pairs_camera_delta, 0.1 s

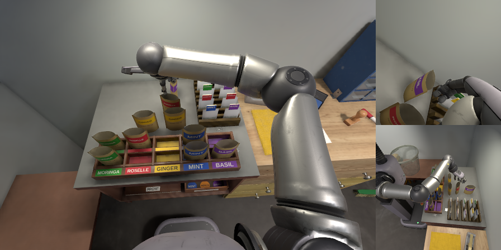R -68 -137 595, 0 54 84, 28 -81 52, 51, tips 13 7 105, 20 71 105, 5 71 105, -8 34 55. Base. Head -4 57. Camera 589, 0 -54 -84

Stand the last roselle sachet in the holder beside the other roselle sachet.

position x=+0 y=+13 z=+20 grip=-1 thumb thumb_x=+0 thumb_y=+0 thumb_z=+0 index index_x=+0 index_y=+0 index_z=+0 middle middle_x=+0 middle_y=+0 middle_z=+0 ring ring_x=+0 ring_y=+0 ring_z=-1 | base forward=+0 left=+0 turn_left=+0.0
